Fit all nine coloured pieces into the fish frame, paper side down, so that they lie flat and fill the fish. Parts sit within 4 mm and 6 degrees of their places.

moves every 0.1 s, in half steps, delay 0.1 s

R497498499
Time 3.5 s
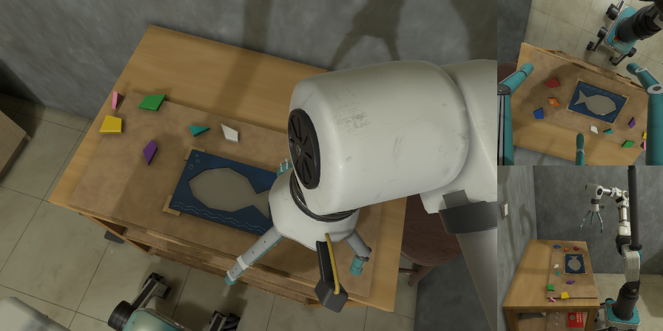C567 R519614271500600500410500544175t500404700i583548700m417548700e548560189

B499505500
B497518500
B495534500
B493546500
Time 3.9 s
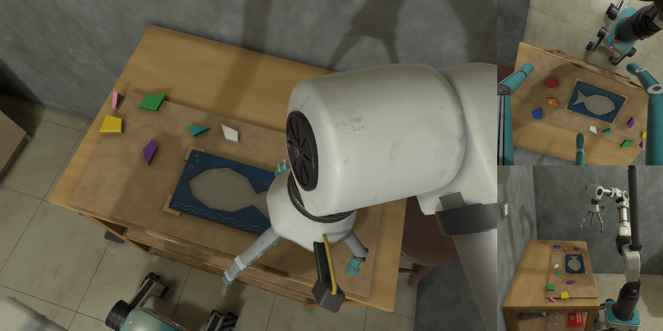C567 R517614272499600500410499544175t500404700i583548700m417548700e546560190

B492550501
B493544501
B495530500
hold
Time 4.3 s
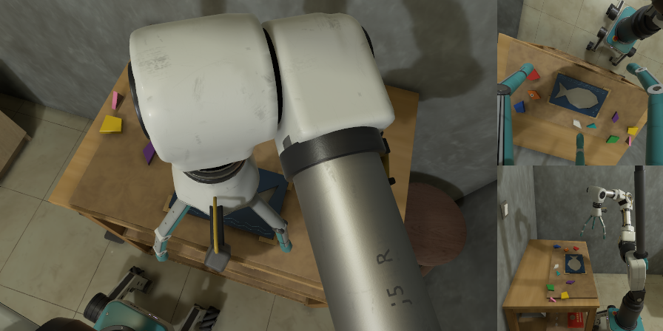C567 R494613280501600500410501544175t500404700i583548700m417548700e526559197

hold
hold
hold
hold
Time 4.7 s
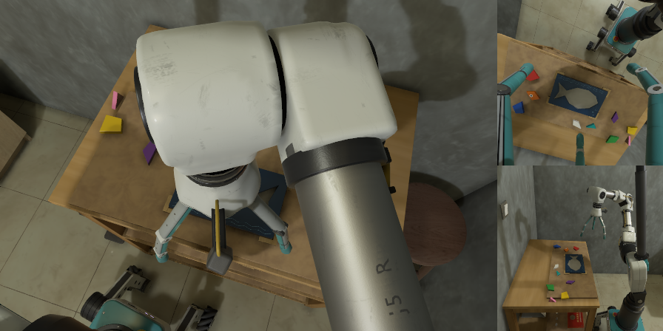C567 R497614278499600500410499544175t500404700i583548700m417548700e526562196

hold
hold
hold
hold
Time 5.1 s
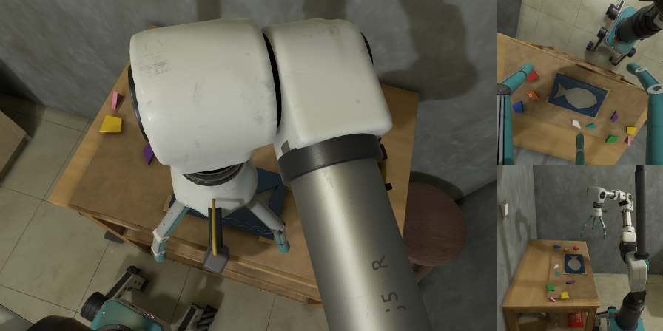C567 R495614279500600500410500544175t500404700i583548700m417548700e524560197

hold
hold
hold
hold
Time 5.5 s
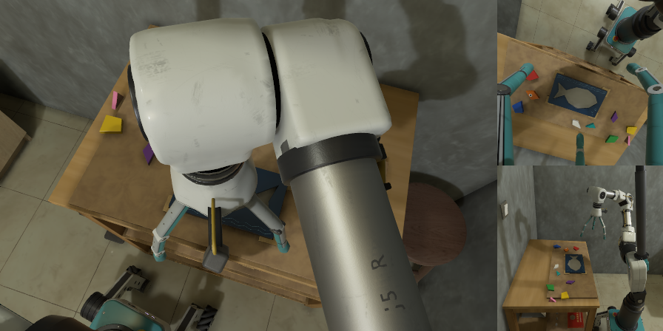C567 R495614279500600500410500544175t500404700i583548700m417548700e525561197

R497500499
Re506496499
R498500501e506486498
Re505474496
R496500500e504466494
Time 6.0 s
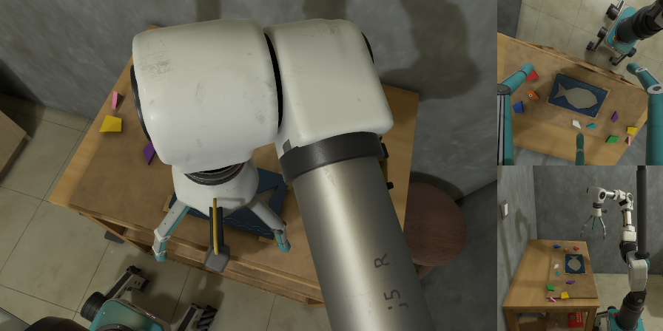C567 R496614279500600500410500544175t500404700i583548700m417548700e525560196

R496500500e503462492
Re503460492
R497498499e504464494
Re504468494
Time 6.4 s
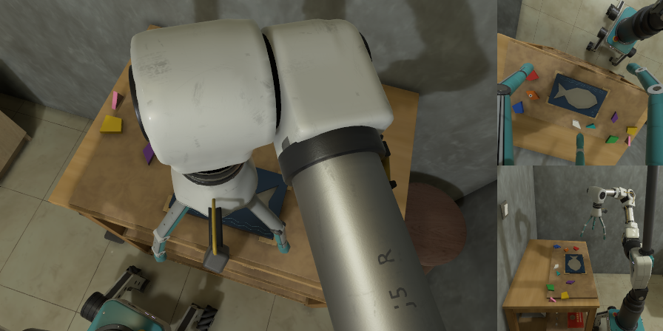C567 R495614279500600500410500544175t500404700i583548700m417548700e524553195

R497496499
Re505488496
hold
hold
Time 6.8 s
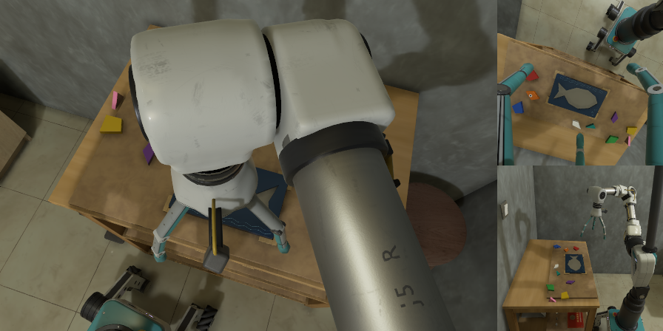C567 R495614279500600500410500544175t500404700i583548700m417548700e524548195

hold
hold
R497500512t500503500i498499500m502499500
R497504528500496500500t500508500i493496500m507496500
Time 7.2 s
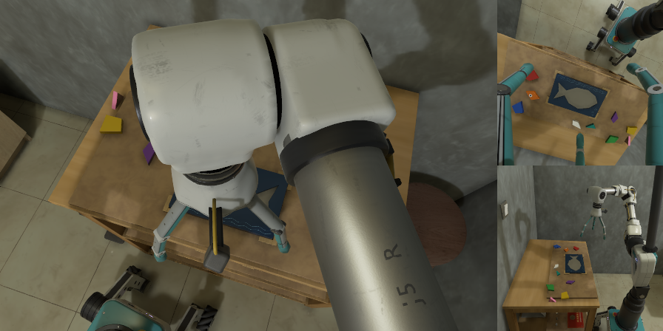C567 R495614279500600500410500544175t500404700i583548700m417548700e524547195

R496514550500492500500t500512500i490494500m510494500
R496522565500484500500t500511500i490495500m510495500e506496563
R497532582502476499500t500511500i491495500m509495500e521512584
R498540595502466499500t500511500i491495500m509495500e529524601
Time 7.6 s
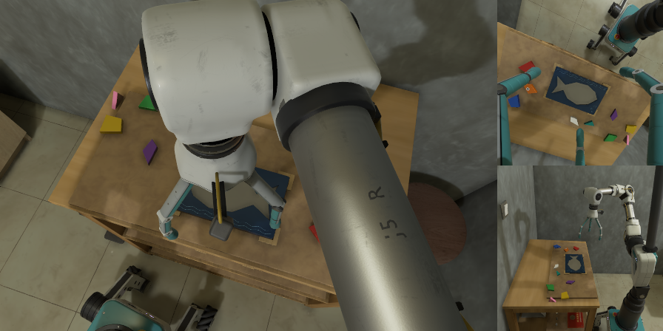C567 R495616287500600500408500539150t500419700i571541700m429541700e523545201

R498548606502456499500t500511500i491494500m509494500e537540615
R498554610500448500500t500511500i491494500m509494500e529540616
R497558608502442499500t500511500i490494500m509494500e529550616
R497562608503440501500t500511500i490495500m510495500e523554612
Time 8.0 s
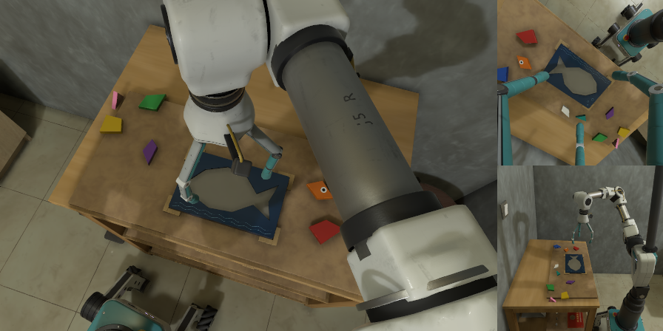C567 R495625305500600499401500514121t500434700i559533700m441533700e528550220

R496564606503438501500t500511500i490495500m510495500e518558608
R497568604503438501500t500511500i490494500m510495500e518568606
R496572602502436499500t500511500i490494500m510494500e512570602
R496574596502436499500t500512500i490494500m510494500e511576596
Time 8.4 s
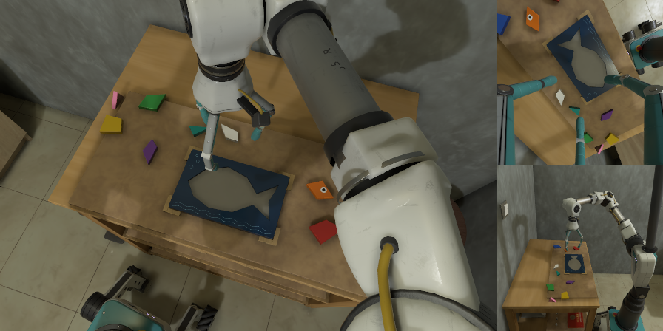C567 R495636323499600499402499478091t500449700i545526700m454527700e530558239

R497572584502442499500t500512500i490494500m510494500e515588585
R496566571503450501500t500512500i490494500m510494500e526614576
R496562561502456499500t500512500i489494500m511494500
R498554546502466499500t500506500i489494500m511494500e534680568
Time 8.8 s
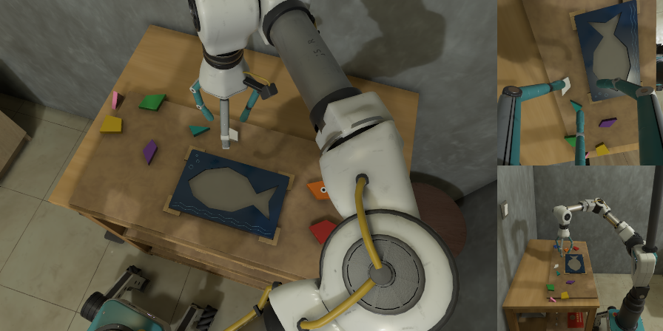C567 R495648337499600499415499447060t500465700i532519700m467519700e532572255

R502534530t500506500i495497500m505497500e526652550
R503518512t500502499m501499499e524622529
R508508503503500501500t500507498i494496498m506496498
Rt500502499i497498499m503498499
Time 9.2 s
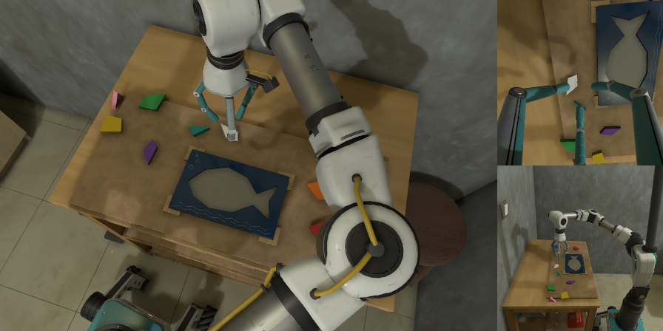C567 R496655342499600499422499438044t500473699i525514700m475515699e536595264

Rt500505499i493496498m507496499
Rt500498501i502501501m498501501
Rt500497501i503502501
Rm497502501
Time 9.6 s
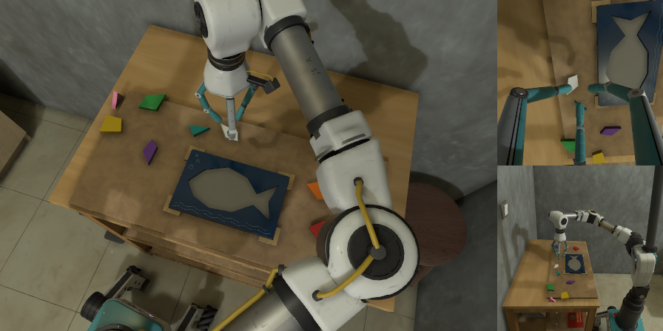C567 R495655342499600500422499438036t500475699i521512699m479512699e537597264

hold
hold
R496496500
R495494498
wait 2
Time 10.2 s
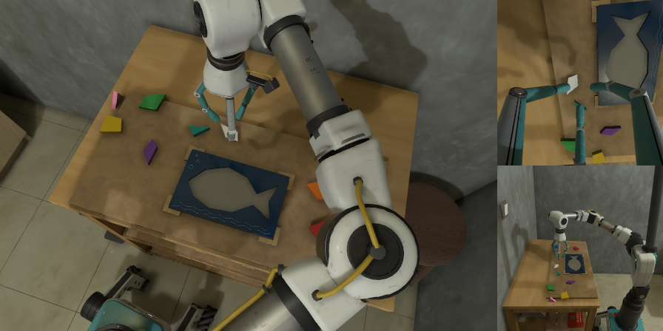C567 R495655342499600500422499438040t500473699i523513699m477513699e536596264

hold
R497498499
hold
R501498497
R507498495502500499500
R512496493502498499500e507490486
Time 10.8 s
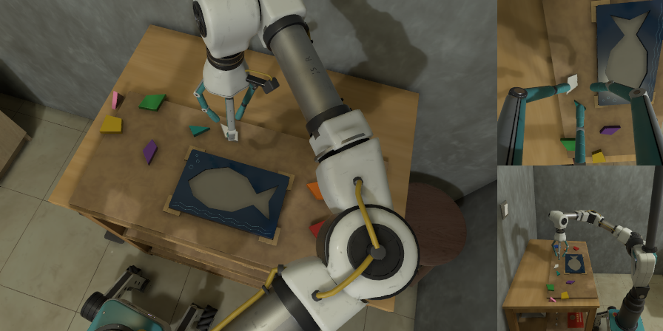C567 R495654342499600500422499438040t500473699i523513699m477513699e536596264

R519494489504498498500
R526494489504496498500
R532494484504496498500e518490466
R538496481504496498500e518484462
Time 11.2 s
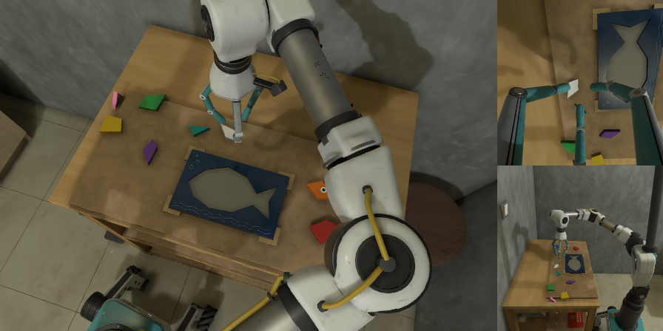C567 R499654341500600502423501437040t500473699i523513699m477513699e538594261

R542494477504496500500e520478452
R547492473507494501500e525480441
R552494469507494501500e526484439
R557496464507494501500e526486434
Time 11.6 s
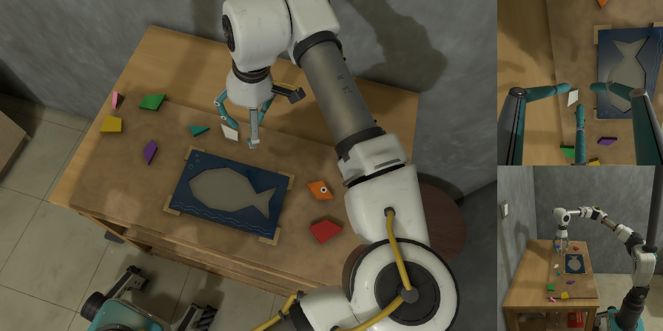C567 R507653337499600505425503434040t500473699i523513699m477513699e541591253

R558496462508494503500e526486425
R559498455511492504500
R558498448511492504500
R557502445511492506500
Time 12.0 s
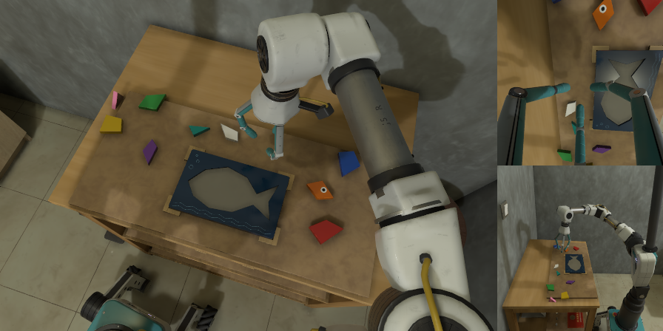C567 R517653331497599510427505432040t500473699i523513699m477513699e546588241

R556506443512492508500
R551508441516492511500
R545510437519492514500
R537514436522490515500
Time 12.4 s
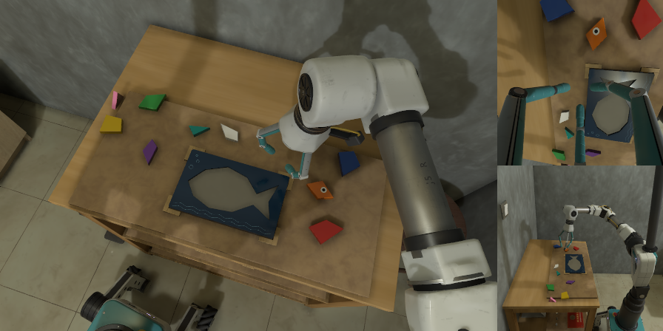C567 R526655322492598518430507429040t500473699i523513699m477513699e551592225

R529518437522490516500
R519522439526490519500
R506524443529490522500
R493524449532490523500
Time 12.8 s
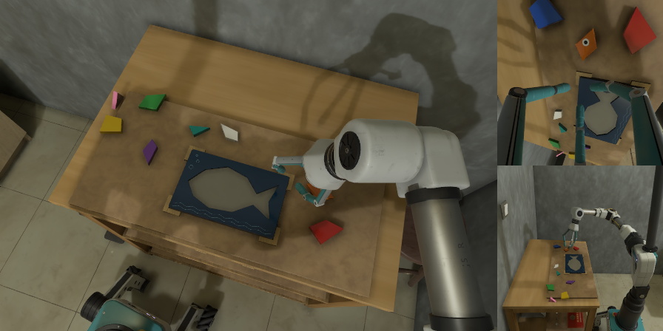C567 R530658312481593530433510426040t500473699i523513699m477513699e554601205

R485522454535492524500
R481520462537496525500
R483516470535500526500e475546402
R486510478530504524500e476540419
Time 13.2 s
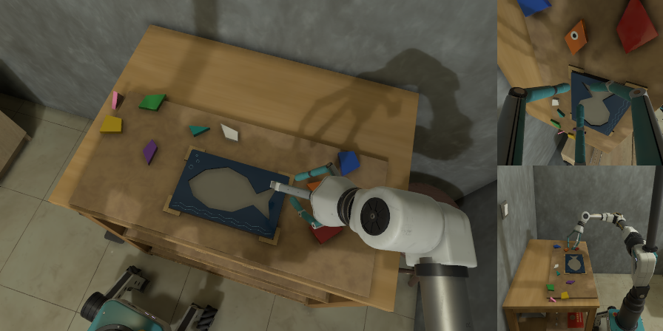C567 R528661306467582547435516426040t500473699i523513699m477513699e552611186

R487506486526506524500e477534438
R484508494521506524500e480532454
R485508500517506525500
R485508506510506524500
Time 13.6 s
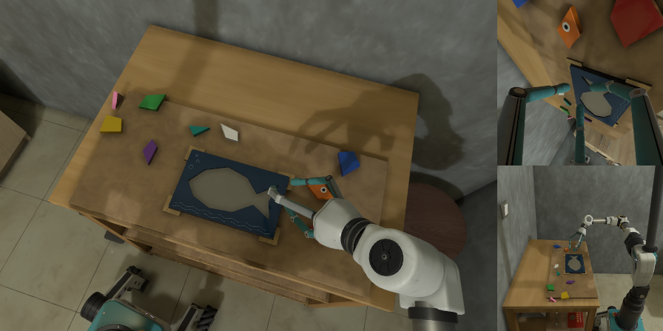C567 R525662305458569559430517431040t500473699i523513699m477513699e548617174

R490510511504506524500e497508497
R489512516500506524500e502502510
R488514523497504523500e507494521
R482512528496502521500
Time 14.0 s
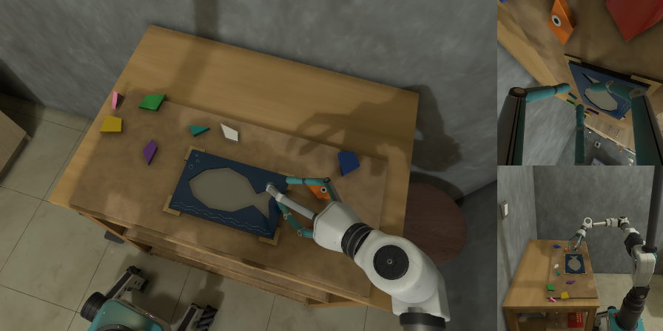C567 R523664307451561562426508433040t500473699i523513699m477513699e547619172

R473510534496500521500
R462510538494496520500
R456506543493494518500
R449502548492490517500
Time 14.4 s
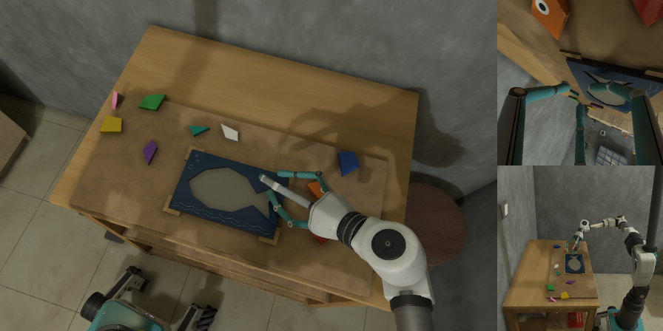C567 R518666313443556560426497433040t500473699i523513699m477513699e550617179

R442496552493488514500
R434492555492486512500
R430490554491484508500
R425486554490482507500
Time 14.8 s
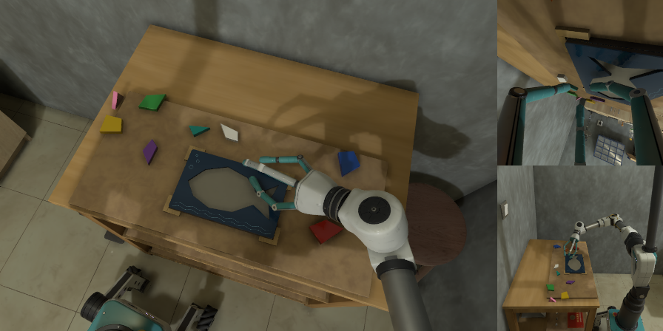C567 R508665321434554553432488428040t500473699i523513699m477513699e553614191

R423482553488482503500
R423478553488482498500
R423476549487480495500
R424476546488480492500
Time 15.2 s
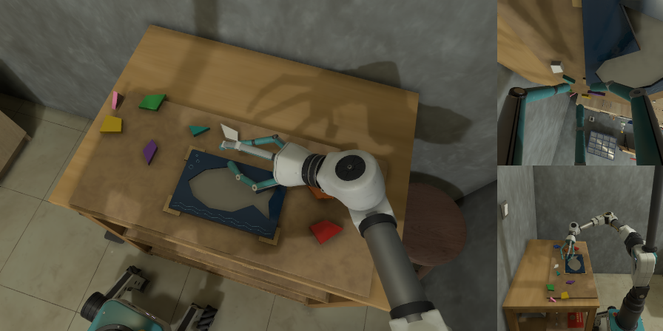C567 R496663329428556542440481422040t500473699i523513699m477513699e555609208

R427478543486482489500
R430480539485482487500
R435482535484484483500
R442488532483486481500
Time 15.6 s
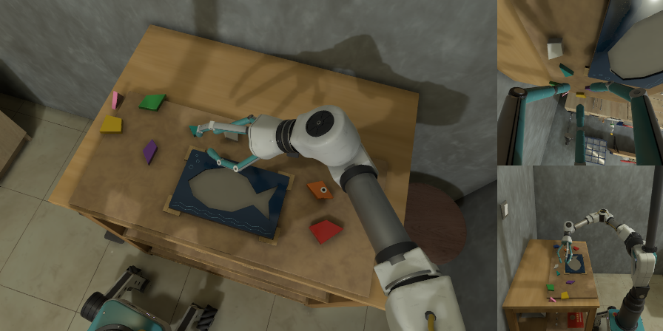C567 R484660336428563529448478417040t500473699i523513699m477513699e553601225

R449492529484488479500
R459492526483490477500
R467492523484490474500
R475490522484492472500
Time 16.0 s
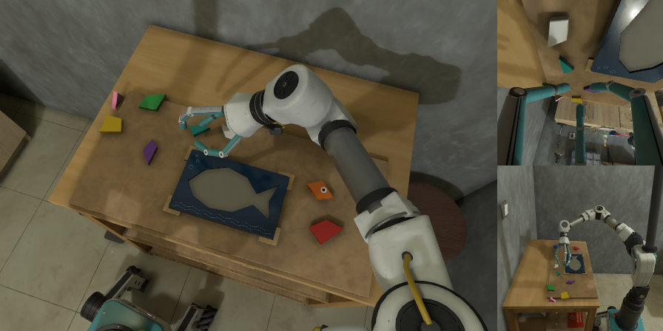C567 R476660340435574517451476416040t500473699i523513699m477513699e547592240

R482490519485494471500
R490488517486498469500
R497488514488500468500
R504484514489502470500
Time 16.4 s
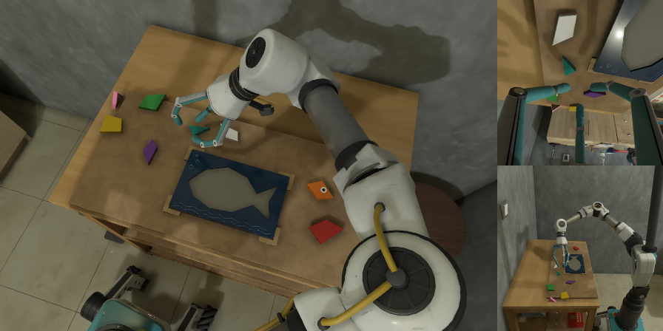C567 R475660343447585508450477416040t500473699i523513699m477513699e539582251

R510484513489502470500
R516482513491504469500
R520480511491504469500
R524478509494506470500e534714557
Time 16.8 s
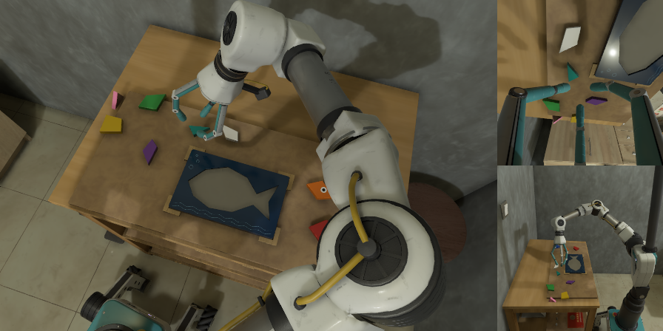C567 R478658345463593504445481418040t500473699i523513699m477513699e533576257

R528476510494508472500e523638547
R537476510495512474500e510586533
R549460512497516473500
R530464500498510475500e478458510
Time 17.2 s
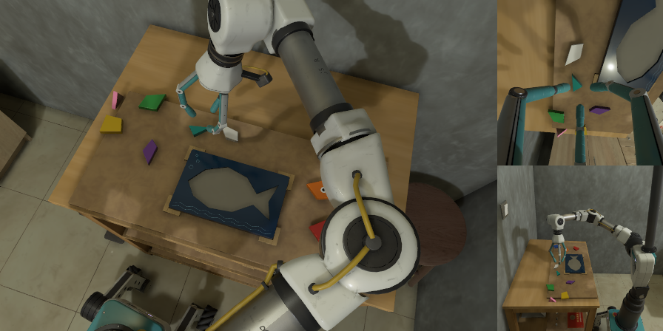C567 R484655347477597501439487422040t500473699i523513699m477513699e536594264

R527474506497508477500e475446509
R527470508497506477500e471430504
R520470500496506480500e470448511
R520480506492506482500e469456518
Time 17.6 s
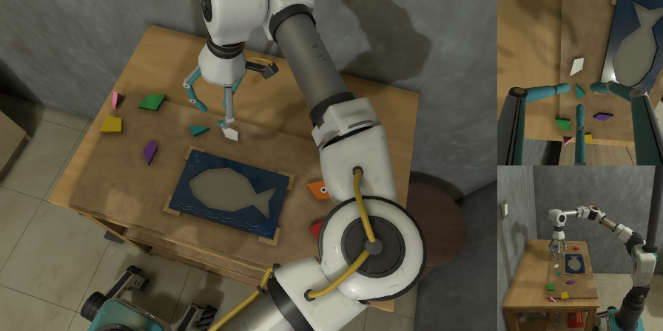C567 R490650346489599504434496425040t500473699i523513699m477513699e534587263

R517482510491506484500e468458521
R511480506489504485500e464458522
R507482506489504485500e463460525
R505488507e464462527
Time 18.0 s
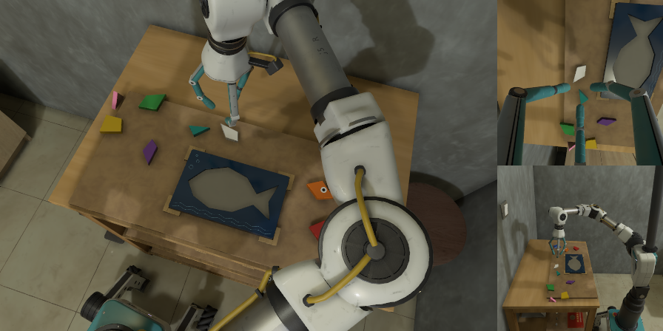C567 R493648347494600505432500427040t500473699i523513699m477513699e534584262

R503488507e462464528
Re463468529
Re463470529
Re463470529
Re464470529
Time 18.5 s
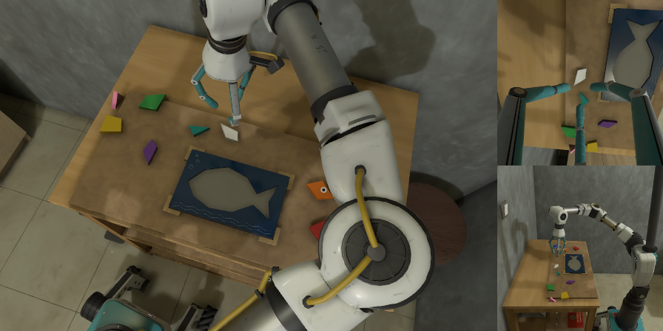C567 R495647347497600506431502428040t500473699i523513699m477513699e533583261

Re464470529
Re464470529
Re507548517
Re511574526
R499500498500500500500e499494498
R504496498502502499500
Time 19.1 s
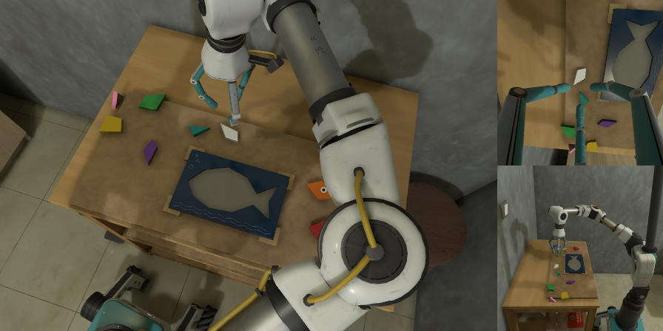C567 R495647347497600505431502427040t500473699i523513699m477513699e534588263

R506484489503502497500
R519488488502504495500
R538490492501506493500
R550476485502508490500
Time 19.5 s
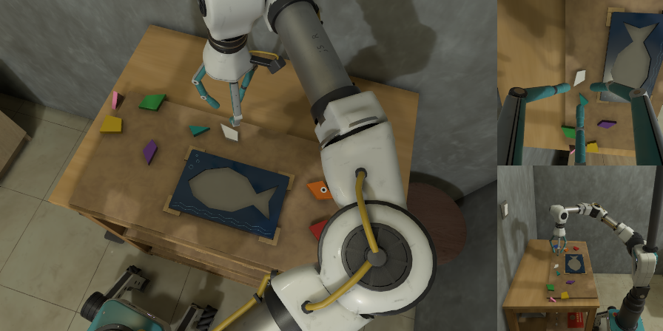C567 R497646346499600506430503428040t500473699i523513699m477513699e533582261

R561464474503510488500e509470461
R572462469503512486500e509464455
R585456465504516485500e511462445
R592450456504518483500e510460439
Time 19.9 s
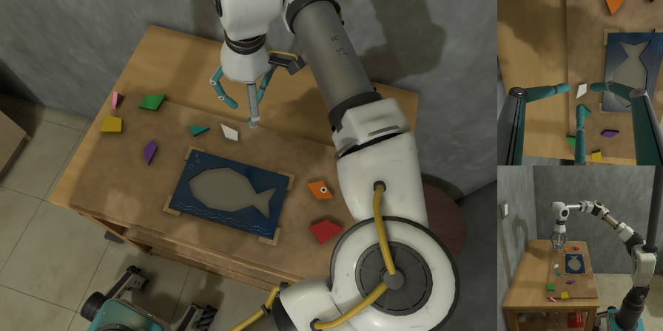C567 R507642343505600507427509432040t500473699i523513699m477513699e535577254

R601444447505520482500e514464431
R608442438505520481500e512462423
R614438426505522481500e513466414
R616436417504524483500e510466408
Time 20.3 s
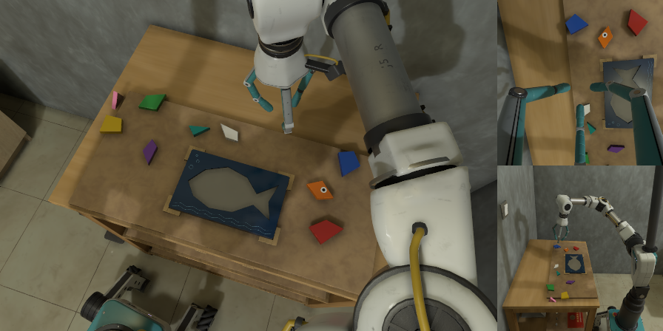C567 R525633335515598509421518441040t500473699i523513699m477513699e537570243

R618436405504528485500e510472402
R618438394504528485500e508476394
R614444385505530487500e509486389
R609450379506530489500e506492384
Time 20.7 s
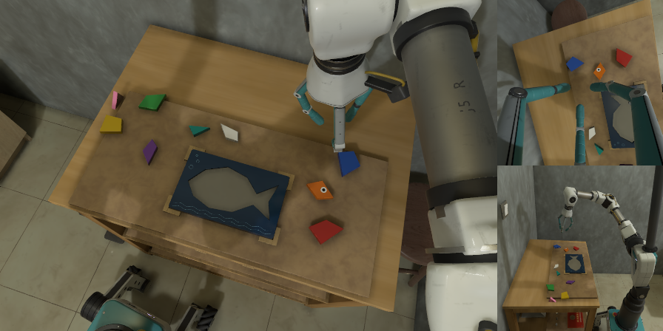C567 R546623320525596509415527454040t500473699i523513699m477513699e539565226

R604458372508530492500e504500385
R596468369507530495500e504512385
R586478367506528498500e505524387
R576492369506528499500e506536393
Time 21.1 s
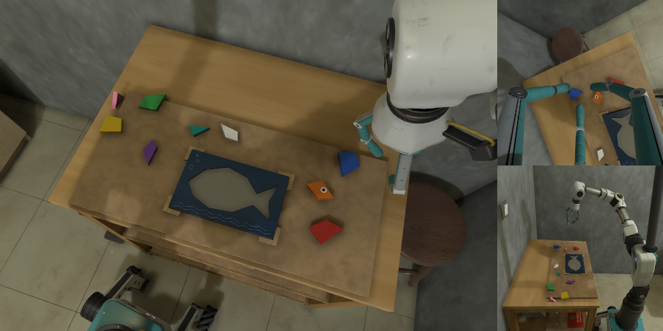C567 R565616299531595509410532470040t500473699i523513699m477513699e540564205

R565504374506524504500e505544395
R555518380507522506500e506554404
R544530391507520510500e507564412
R533542405507518510500e508570422
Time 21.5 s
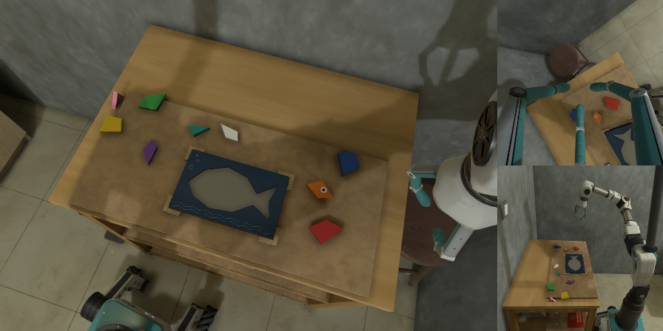C567 R577616278531595508406532485040t500473699i523513699m477513699e541571187

R522550421507514512500e511580434
R512556438507510512500e511582445
R503560453506506515500e512584458
R495562469506502515500e513584470
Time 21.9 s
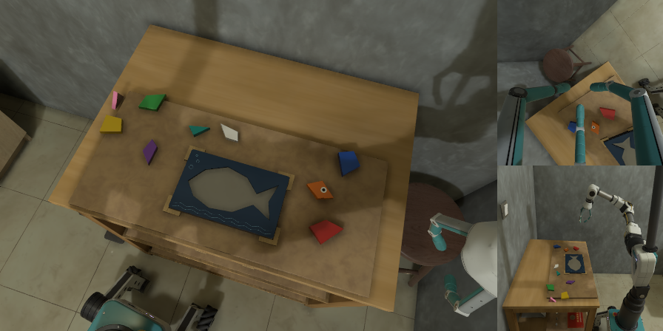C567 R582624263525596511404526495040t500473699i523513699m477513699e542584174

R487564486506498515500e516588482
R480560500506496513500e517584493
R475556513506494513500
R469552524505492511500e518572516
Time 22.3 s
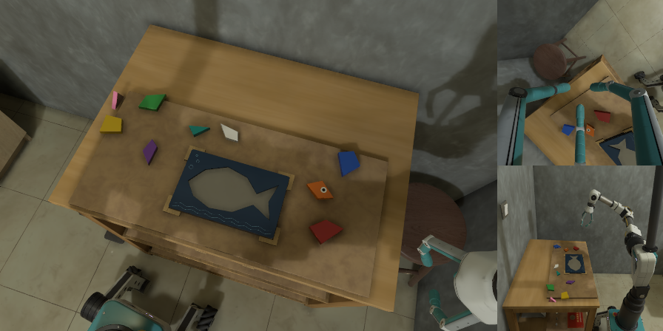C567 R581635260517597515402518496040t500473699i523513699m477513699e544598170

R466546532507490510500e519572518
R464540537506488508500
R461530545505486507500
R460526548502486506500
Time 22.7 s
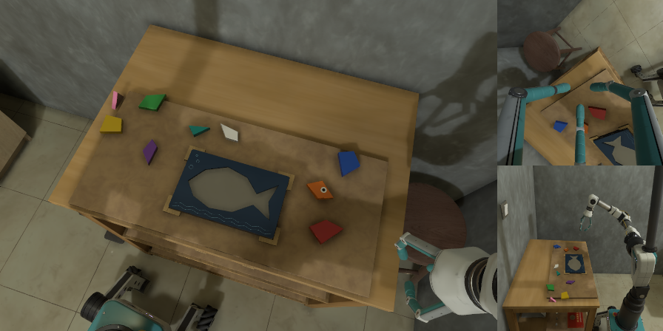C567 R576644264510598519401512492040t500473699i523513699m477513699e547609172

R461522550502486504500e518544540
R462514547503486503500
R463508545504486500500
R466506541503488501500e510520533
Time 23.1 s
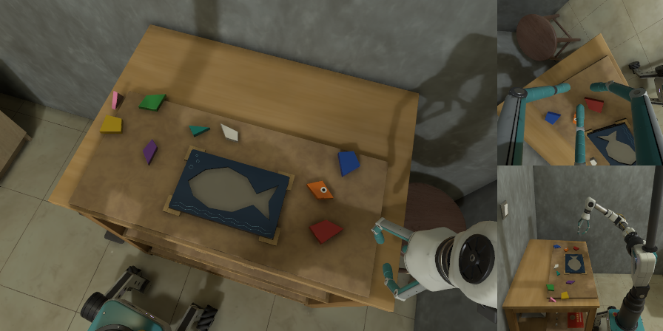C567 R569648273506598521402509483040t500473699i523513699m477513699e550618179

R468504538502488499500e508516529
R472498532502490499500e507510525
R474498526502490499500e505508522
R481498521e504504514
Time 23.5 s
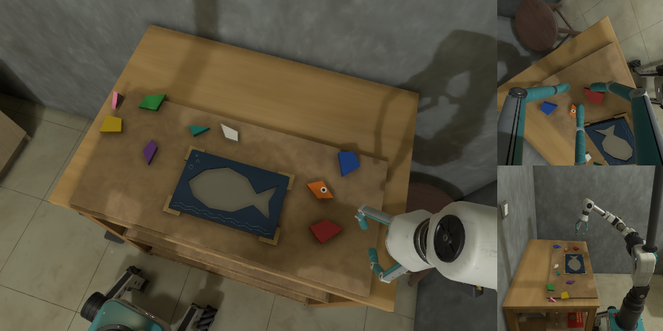C567 R564649280504597523403510477040t500473699i523513699m477513699e552621185

R485498515500494500500
R490496511
hold
hold
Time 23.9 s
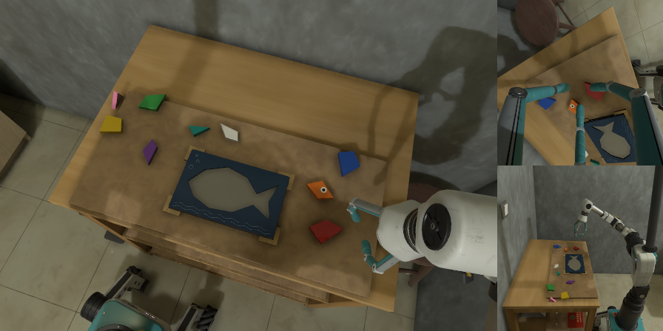C567 R561650283503597523404510473040t500473699i523513699m477513699e553622188

hold
R488498518500504500500t500498500i502501500m498501500
R478502540496510502500t500495500i504502500m496503500
R465504574490524507500i504502500m496502500e514524603
